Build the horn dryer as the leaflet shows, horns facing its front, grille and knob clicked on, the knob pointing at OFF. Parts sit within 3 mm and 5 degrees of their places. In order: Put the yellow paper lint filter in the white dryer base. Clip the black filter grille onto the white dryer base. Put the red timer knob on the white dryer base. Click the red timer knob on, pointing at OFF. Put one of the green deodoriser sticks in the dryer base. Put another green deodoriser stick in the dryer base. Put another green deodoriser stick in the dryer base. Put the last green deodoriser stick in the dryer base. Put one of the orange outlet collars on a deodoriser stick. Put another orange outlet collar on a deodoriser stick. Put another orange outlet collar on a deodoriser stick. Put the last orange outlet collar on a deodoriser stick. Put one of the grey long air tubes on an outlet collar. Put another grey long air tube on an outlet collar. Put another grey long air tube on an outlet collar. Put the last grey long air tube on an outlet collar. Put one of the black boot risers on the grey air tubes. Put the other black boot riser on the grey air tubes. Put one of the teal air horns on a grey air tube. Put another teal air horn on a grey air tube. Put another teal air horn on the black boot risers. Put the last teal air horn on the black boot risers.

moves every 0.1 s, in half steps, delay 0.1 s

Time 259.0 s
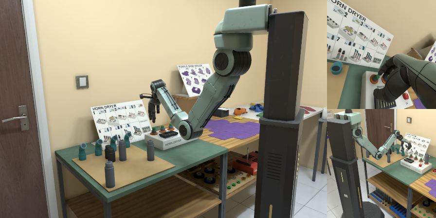C511 R479595631500600504482496598044t519524648i531588650m508588650r487548580e532586544

R436512424497494500500
R436514421496494501500
R436514421497492500500
R436512421497492500500
R436512421497492500500
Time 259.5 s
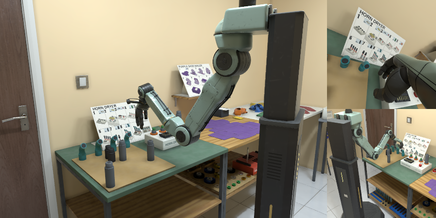C511 R461599609500600502476498597044t519524648i531588650m508588650r487548580e527589532

R436514421497492500500
R437514422498492501500
R440512425498494501500
R445510431497494500500
R458510449497494500500
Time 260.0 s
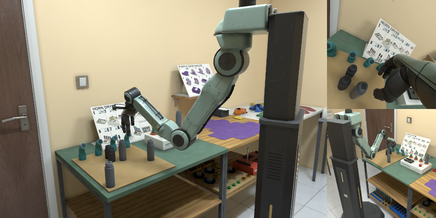C511 R442602585500600501469499595044t519524648i531588650m508588650r487548580e520590521

R472512468
R487514485
R495516494
R500512497
hold
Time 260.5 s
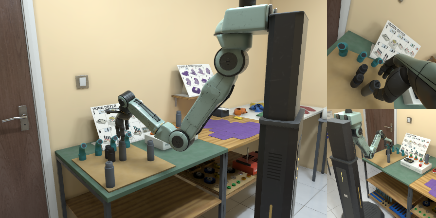C511 R438606581500600500467500595044t519524648i531588650m508588650r487548580e519590519

hold
hold
R501506502
R503516500500498500500
R503526500
R501530502t500502500i500499500m500498500
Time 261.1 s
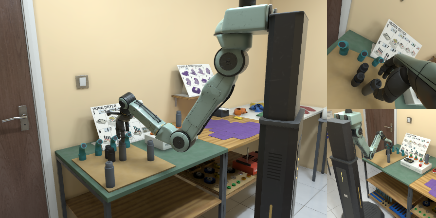C511 R439609581500600500467500594044t519524648i531588650m508588650r487548580e521591518

R500526500t500505500i500496500m500494500
R500520500t500508500i500492500m500491500
Rt500510500i500490500m500489500
Rt500510500i500489500m500493500
Rt500499500i500497500m500499499
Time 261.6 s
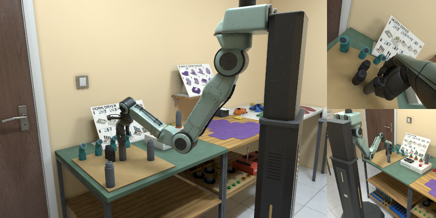C511 R439614581500600500467500594027t520532649i531578650m508579651r487548580e523592518

Rt501510497i499498499m499494497r500500498
Rt502520494i498494497m499490495r500500496
Rt502522493i498493497m499489496
Rt501521494i499491498m500487496r500500496
R500492500m500487495r500500497
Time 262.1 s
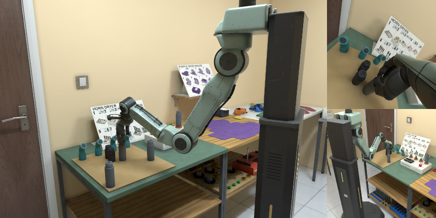C511 R439614581500600500467500594025t520534648i530579649m508579650r487548576e523592518

R500482500i499490498m500486495r500500497
R500472500r500501497
R503466503
R512468516r500501497
R525476531
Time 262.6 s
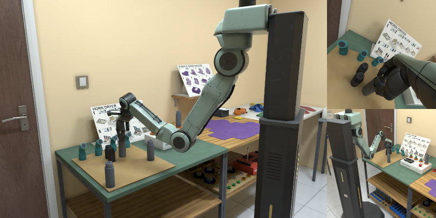C511 R439607582500600500467500594025t520534648i531578650m508579651r487549571e521591519

R541478549r500501497
R552476566
R559474573t502521494i498489497m499485494r500501498
R562472576502500499500t502524493i498488496m499484493r500501499
R560470578t502527491i498486495m499483492
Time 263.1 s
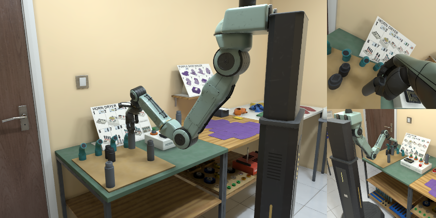C511 R454600600500600500466500594025t520534648i530578650m507578651r487551568e525590528

R560472578503500500500t502529490m500482492
R561472579
R562472576502500499500
R562472576
R562472576503500500500
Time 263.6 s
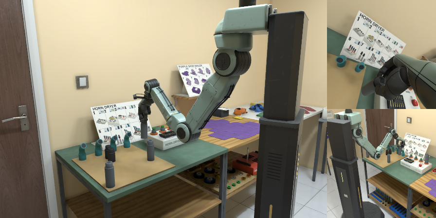C511 R471592622501600501466499594024t519534648i531577649m508579651r487551567e529586541

R560470578
R562472576503500500500
R562472576
R561472579503500497500
R561470579
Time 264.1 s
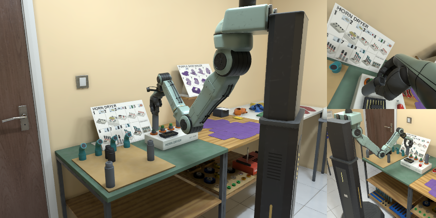C511 R487585642501600503466498594024t519534648i531577649m508579651r487551567e534581552

R562470576
R562472576503502500500
R560472575
R552476566503500500500
R542484554
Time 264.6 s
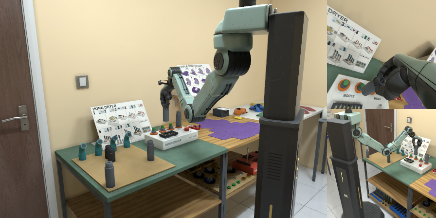C511 R504577663501600504466497594024t519535648i531577649m508579651r487551567e540571566

R528502534503500500500
R516520518t504528491m499481491
R507532508
R501536502t503522493i498490497m499484492
R499530498t502519494i499491497m499485493
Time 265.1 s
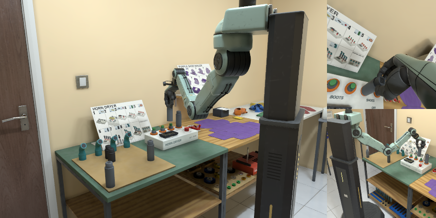C511 R509581671501600505466496594024t519534648i531577649m508578651r487551567e544568570

R499520498
R500510500t502519495
hold
hold
hold
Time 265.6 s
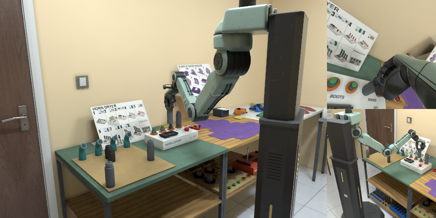C511 R509585671501600505466496594025t519533648i531577649m508578650r487551567e545570569

R501500504
R504502510
R506504519503500500500
R507506523504500502500
R506506522
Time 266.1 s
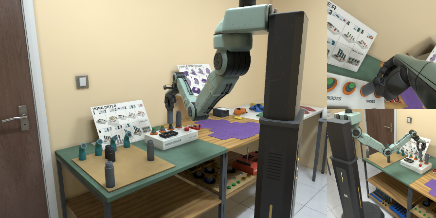C511 R510586674501600506466495594025t519533648i531577649m508578650r487551567e546569570

R505506517503500500500t502520494i498492498
R502512509
R500518503
R499520498
R499522498
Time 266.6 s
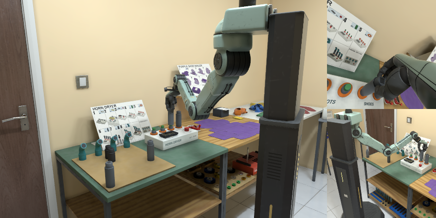C511 R511590677501600507466494594025t520534648i530578649m507578651r487551567e546568570

R500524500
R500526500
R500522500
R499514498
R500506497
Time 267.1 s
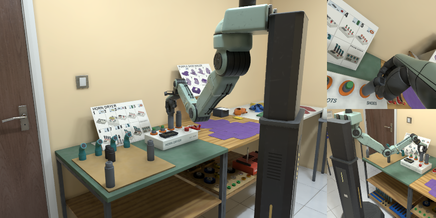C511 R511596677501600507466494594025t520534648i530578649m507578651r487551567e547571568

hold
R500502500
hold
Rt501515496i499493498m500489495
R500500500t500505499i500498499m500496498
Rt500499500i500501500m500501500
R500498500
Rt500499500m500501500
R500498500t500499500i500501500m500502500
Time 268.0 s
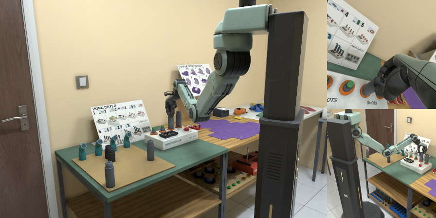C511 R511596677501600507466494594028t519532648i531580650m507579651r487551567e547571568

Rt500497500i500503500m500503500
Rt500493500i500507500m500507500r500499503
Rt500494500r500498507
Rt500497500i500503500m501504499r500497508
R500498500r500498508
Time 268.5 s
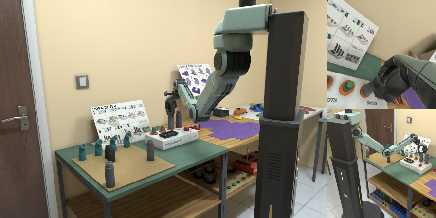C511 R511596677501600507466493594040t519526648i531585650m507585651r487550571e547571568

R500488500
R499476498t500499500i500502500m500501500r500500503
R499464493r500500502
R495458483m500501500
R488470465497498503500
